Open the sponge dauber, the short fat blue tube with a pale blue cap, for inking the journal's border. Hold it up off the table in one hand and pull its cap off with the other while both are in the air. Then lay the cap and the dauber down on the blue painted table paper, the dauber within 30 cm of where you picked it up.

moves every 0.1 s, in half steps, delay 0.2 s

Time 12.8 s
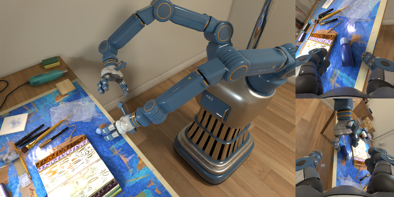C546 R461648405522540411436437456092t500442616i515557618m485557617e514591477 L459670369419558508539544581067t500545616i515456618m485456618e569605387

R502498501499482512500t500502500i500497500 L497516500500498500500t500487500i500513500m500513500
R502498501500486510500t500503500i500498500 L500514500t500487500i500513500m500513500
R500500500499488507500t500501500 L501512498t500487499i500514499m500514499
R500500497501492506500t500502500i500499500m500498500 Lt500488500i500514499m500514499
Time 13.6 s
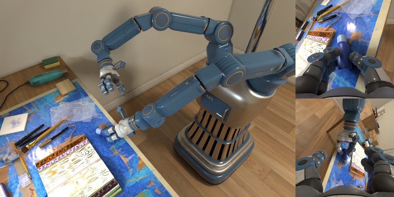C546 R461648404535544417458428444077t500450616i515551618m485549617e512599473 L457674369418557507538544581021t500521617i515482618m485476620e568610387

Lt500493497i499503499m500509496
L502502501
R503500492 L504490501
R505502478 L513466500500502500500e516464487
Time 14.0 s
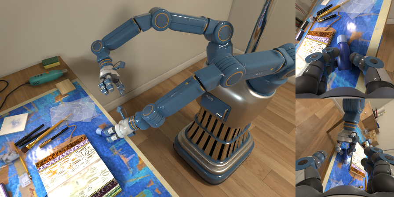C546 R461648405535544417458428444077t500450616i515550618m485549617e511599473 L457675369418557507538544581021t500521615i516480616m484476618e568610387

R507504465 L525446494496508505500t500495498m502509497
R509506456 L538442484494518511500t500496499i500501500m503508497
R511508447499500502500 L545450479492526514500t500495498
R511510445 L545460479490530515500i500502499m504509496
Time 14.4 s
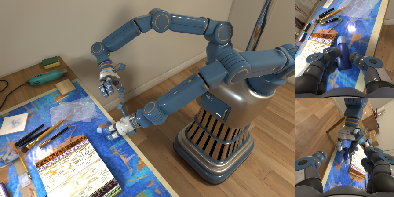C546 R462649400535544417458428444078t500449616i515550618m485550617e512600471 L460669368418556508539546580020t500521615i515481616m483476618e571604383

R509508446 L543470481492532517500t500494497
R508506451500502500500 L542474479492530517500t500493497i499502499m504510496
R509506456 L543478478492528517500
R508504461 L543482478490528515500t500495498i499501500m503509497
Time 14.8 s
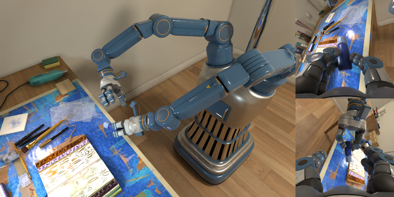C546 R464651389535544417458428445078t500449616i515550618m485550617e512604465 L469660364415548522549555567020t500521615i515482616m484476618e581598371

R508506468 L539484480493524512500t500494497m503510496
R507504472 L535486482494520511500m504510496
R506504477 L534488483495516509500t500495498m504509496
R502500481 L530490485498510506500t500496498i499499500
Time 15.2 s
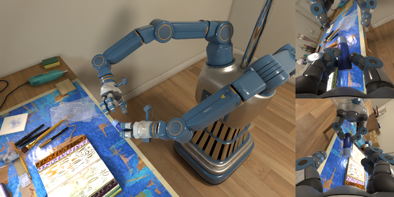C546 R465652380535544417458428445078t500449616i515550618m485550617e513608459 L478656359416541536554565553020t500521615i515482616m484476618e587597363

R501500488 L520494491499506504500
R501500496
L503498500500502500500i500502499m504508497
Lt500497499i501500500m503506498
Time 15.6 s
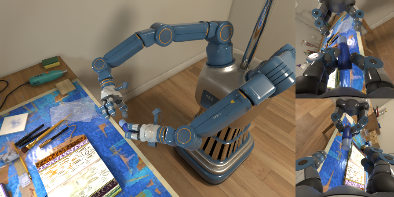C546 R466653376534544417458428445078t500449616i515550618m485550617e513610457 L484654355417537542555569547020t500522615i515481616m484476618e591597360

R502498501
Li500501500m502507497
Li500500499
hold
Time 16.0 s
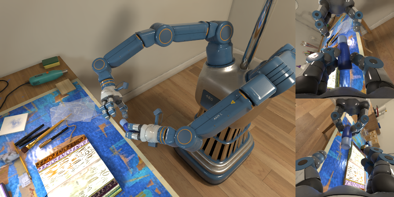C546 R466653375534544417458428445078t500449616i515550618m485550617e513610457 L484654355418537543556569546021t500522616i515481616m485476618e591597360

R503500500t500503500i500498500m500497500 Lt500496498
R513500490502502501500t500508500i500492500m500491500 Lt500493497i500502499m502509496
R525500479503504502500t500512500i500489500m500488500e513460490
R528502474505504504500t500512500i500488500m500488500 Lm502510496
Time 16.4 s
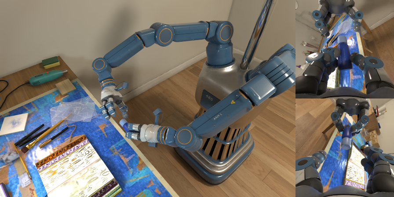C546 R466653375534544417458428445077t500450616i515550618m485549617e513610457 L484654355418537543556569547021t500522616i515482615m485476618e591597360

R524504476506506505500t500512500i500488500m500488500 Lt500491496i500504499m502511495
R519502482t500512500i500488500m500488500 L499500502t500490495i500505498m502513494
R517500485502502504500t500513500i500487500m500488500 Lt500489495i500506498
R510500490t500513500i500487500m500488500 Lm503514494
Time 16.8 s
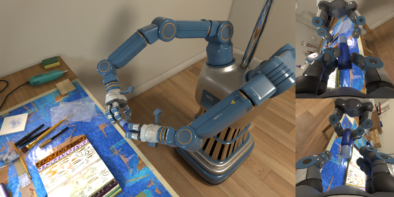C546 R471654370530547417458429444053t500462616i515538618m485537617e516602455 L484654355418537543556569547020t500522616i515482615m485476618e591597360

R506498492t500513500i500486500m500487500 Lt500490495i499503499
Rt500513499i500486499m500487499 Li498502499m505514493
Rt500506499i500492499m500489499
R502500501t500501499i500493499m500500499
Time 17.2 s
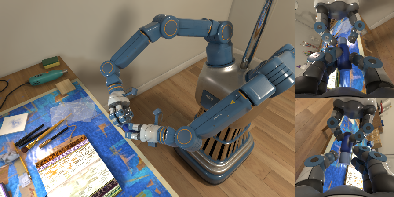C546 R474654368529548417458428444026t500476616i515525618m485524618e518599454 L484654355418537543556569547017t500520615i516486615m483476618e591597360

Rt500505497i500497498m501495497
Rt500512494i500493496m501490495
Rt500517490i500490493m501484492
Rt500516490i500490494m501483491 Li497501499m506515493
